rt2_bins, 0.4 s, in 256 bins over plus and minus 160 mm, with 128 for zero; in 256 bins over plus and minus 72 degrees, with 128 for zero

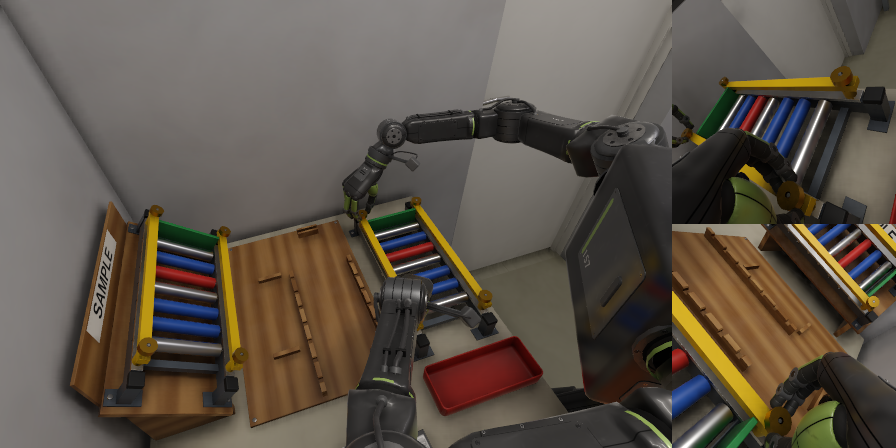R 531 -296 97, 0 -1 -100, 61 79 0, 21, tips 14 29 125, 24 64 126, 6 65 126, -10 40 66, -21 39 59. L 341 -19 95, 0 1 -100, 5 100 1, 22, tips 15 -28 124, 24 -66 126, 6 -64 126, -10 -40 66, -22 -39 59. Base. Camera 329 420 782, 26 -67 -70, -95 -31 -6

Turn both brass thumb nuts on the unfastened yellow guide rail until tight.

0 128 129 128 128 129 71 247 130 147 118 127 117 124 128 119 124 128 128 125 129 128 125 128 127 128 127 128 68 248 130 106 119 126 140 124 127 138 123 128 128 126 129 127 126 128 128 128
